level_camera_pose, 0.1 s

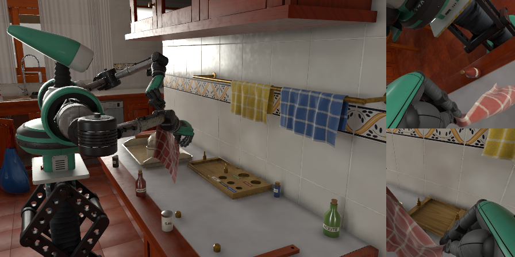R -62 347 1249, -19 81 55, 80 -20 57, 0, tips 12 47 124, 21 50 125, 1 52 126, -13 47 122, -27 49 110. L -148 242 1431, 43 90 -9, 68 -26 69, 0, tips 11 -52 121, 21 -48 125, 3 -56 129, -12 -47 122, -28 -49 109. Base. Camera 591, 0 23 97, 100 1 0
R484587562481581555580480557000t500500500i500500500m500500500r500500500l500500500 L463561608543590491568474569000t500500500i500500500m500500500r500500500l500500500 B500500500

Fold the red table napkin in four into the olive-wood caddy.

R487583560490587548577477559000t508538478i497478489m504488494r500501500 L464563608547587484571474566001t509472483i497521489m502518490r500499500l500499500
